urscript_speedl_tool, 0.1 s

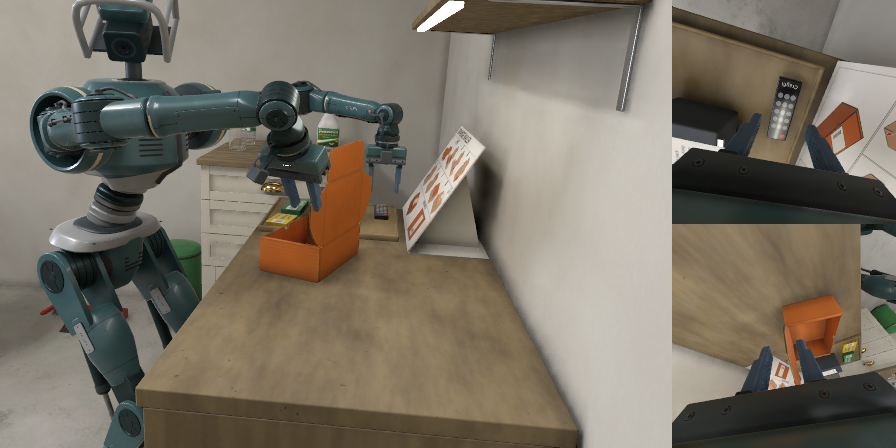R -41 262 1035, 21 85 48, -91 0 41, 34. L 156 364 1643, 0 100 0, 100 0 -5, 62. Base. Camera 449, 2 28 96, 100 -5 0

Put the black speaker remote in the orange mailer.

speedl(in_tool([0.000, 0.000, 0.000, 0.00, 0.00, 0.00]), a=5) # right
rq_move(176) # right
speedl(in_tool([0.011, 0.010, 0.152, 0.00, 0.00, 0.00]), a=5) # left
rq_move(120) # left
set_base([0.000, 0.000, 0.00])
